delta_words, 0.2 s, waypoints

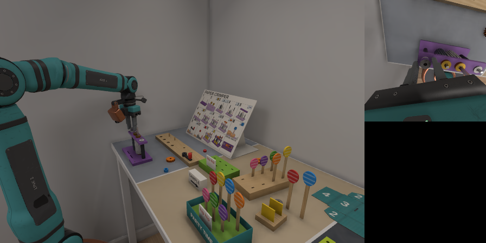R -276 355 1024, 0 100 0, 79 0 -61, 34. Base. Camera 1281, -1 31 95, 100 4 0

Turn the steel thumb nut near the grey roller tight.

R right 1 cw 1 close 16
